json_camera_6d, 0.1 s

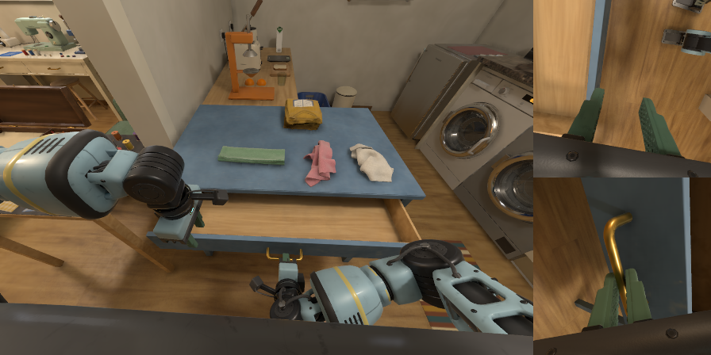R 62 266 590, 6 -18 98, 3 -98 -19, 10. L -171 135 441, 0 67 75, -9 74 -66, 40. Base. Head 3 48. Camera 1334, 0 -67 -74
{"right": {"position": [0.062, 0.266, 0.590], "rotation": [-0.998, -0.036, 0.054, 0.025, -0.982, -0.186], "gripper": 0.010}, "left": {"position": [-0.171, 0.135, 0.441], "rotation": [0.996, 0.062, -0.060, -0.086, 0.743, -0.664], "gripper": 0.040}, "base": [0.000, 0.000, 0.000], "head": [0.052, 0.838]}

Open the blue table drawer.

{"right": {"position": [0.059, 0.282, 0.575], "rotation": [-0.998, -0.041, 0.047, 0.032, -0.984, -0.175], "gripper": 0.000}, "left": {"position": [-0.171, 0.135, 0.440], "rotation": [0.996, 0.062, -0.061, -0.087, 0.744, -0.663], "gripper": 0.040}, "base": [0.000, 0.000, 0.000], "head": [0.052, 0.838]}
